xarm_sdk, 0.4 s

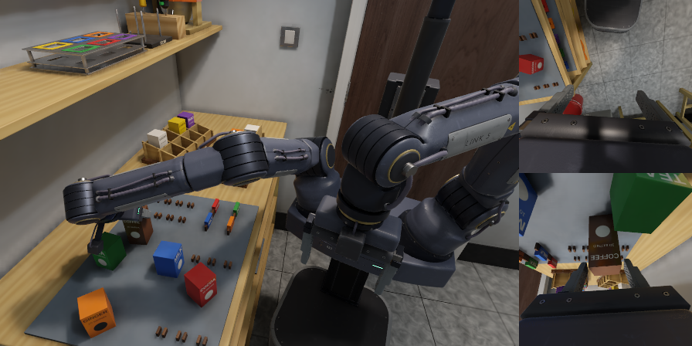R 400 -575 110, -61 -27 -74, 40 -91 0, 63. L 445 -33 267, 0 0 -100, 0 100 0, 110. Base. Camera 777 -37 655, -75 -34 -57, -44 89 5
right.set_servo_cartesian([400.4, -574.6, 110.3, 179.8, 42.2, 23.8])
right.set_gripper_position(487)
left.set_servo_cartesian([445.0, -33.4, 267.1, 179.9, -0.1, 180.0])
left.set_gripper_position(850)
base.move(0.0, 0.0, 0.0)

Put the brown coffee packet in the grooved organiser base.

right.set_servo_cartesian([400.7, -575.1, 108.8, 179.8, 42.1, 23.8])
right.set_gripper_position(456)
left.set_servo_cartesian([444.9, -33.4, 267.1, 179.9, -0.1, 180.0])
base.move(-0.2, -0.1, 0.0)
